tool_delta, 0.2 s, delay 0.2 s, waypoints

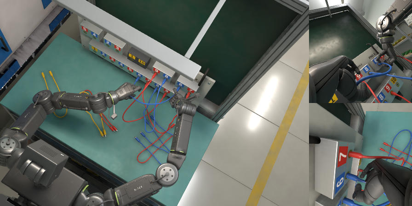R 283 1439 644, -36 27 89, 30 94 -17, 8, tips 14 25 90, 15 54 91, 5 37 58, -8 35 51, -19 34 46. L 102 1404 611, 65 68 34, -58 73 -36, 14, tips 14 -21 92, 14 -57 92, 6 -37 59, -9 -35 51, -18 -33 47. Base. Camera 1710, 12 92 37, 99 -13 0

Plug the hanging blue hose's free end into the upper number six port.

R500501499500500500513t500491500i499509500m500499506r500499504l501499503 L500500501500500500511t500506499i499493499m499500503r500501504l500500501 B500500500
